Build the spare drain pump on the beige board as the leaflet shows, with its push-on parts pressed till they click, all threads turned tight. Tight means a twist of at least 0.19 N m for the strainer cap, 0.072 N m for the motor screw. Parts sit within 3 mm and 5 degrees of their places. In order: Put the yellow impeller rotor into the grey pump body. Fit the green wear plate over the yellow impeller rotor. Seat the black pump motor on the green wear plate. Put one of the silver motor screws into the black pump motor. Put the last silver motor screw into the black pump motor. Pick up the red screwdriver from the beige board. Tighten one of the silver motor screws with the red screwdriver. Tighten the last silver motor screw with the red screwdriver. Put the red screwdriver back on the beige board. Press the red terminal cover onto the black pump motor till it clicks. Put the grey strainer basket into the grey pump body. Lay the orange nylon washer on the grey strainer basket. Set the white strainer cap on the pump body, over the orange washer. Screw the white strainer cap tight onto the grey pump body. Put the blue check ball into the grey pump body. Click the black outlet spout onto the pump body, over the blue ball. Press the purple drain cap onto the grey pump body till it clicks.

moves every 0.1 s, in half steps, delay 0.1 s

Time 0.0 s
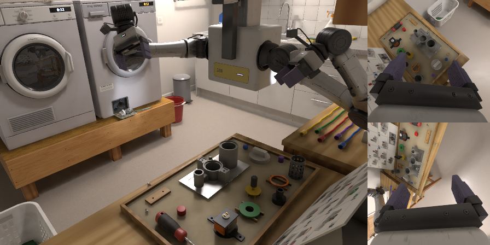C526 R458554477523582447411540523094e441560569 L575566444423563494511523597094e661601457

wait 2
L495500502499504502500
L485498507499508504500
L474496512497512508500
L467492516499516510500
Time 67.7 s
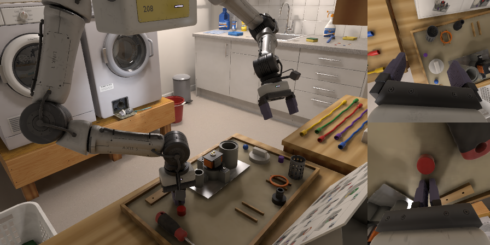C526 R492640400500600500404500473008e415569395 L582598451520580443405500467094e590539554

hold
R500474500
R503448503497498497500
R514436515485488484500
R524442534473478469500
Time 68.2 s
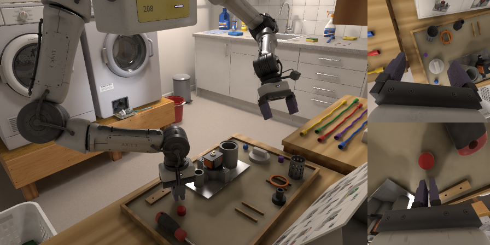C526 R493633400502600498404501471008e412567393 L582598451520580443405500467094e590539554

R531458549464470459500
R538472554459468454500
R541480557457466453500e475512546
R540480559455466452500e477514551
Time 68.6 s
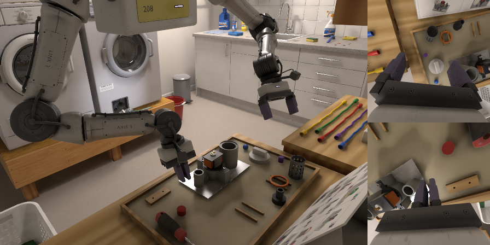C526 R500625410534591476416518449008e407568399 L582598451520580443405500467094e590539554

R539478558450470455500
R537476558445474459500
R536476560442478460500
R534474559440480459500
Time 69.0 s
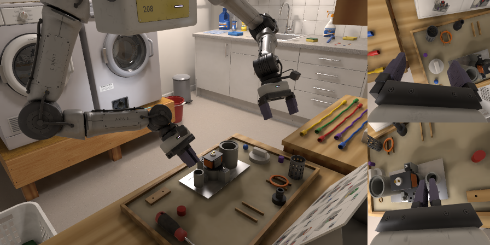C526 R508620422565563458435518426008e405572411 L582598451520580443405500467094e590539554

R531476556443480463500e522518540
R529480551448482467500e532516524
R520502533466488477500
R509522516484494490500
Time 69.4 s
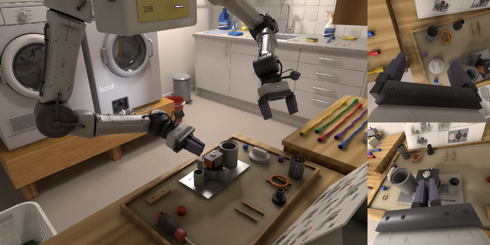C526 R514616434583525450448502415008e410576418 L582598451520580443405500467094e590539554

R503520503494498498500
R500508500
R500502500
hold
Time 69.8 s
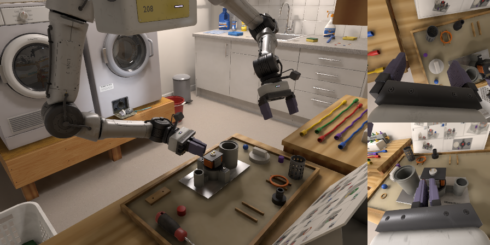C526 R514620435584521450449499414008e412576419 L582598451520580443405500467094e590539554

hold
R498502499
R498506499
R498506499501500498500
hold
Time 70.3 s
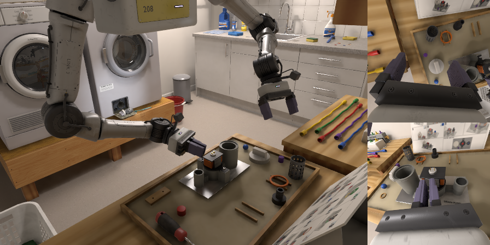C526 R514620435584522450449499414008e412576419 L582598451520580443405500467094e590539554

hold
hold
R501502498
R503506499
R502508501
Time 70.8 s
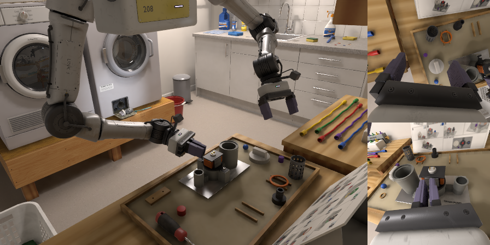C526 R514621435584521450449500414008e413576419 L582598451520580443405500467094e590539554

R500508500499500502500
R498508499
R500508500
hold
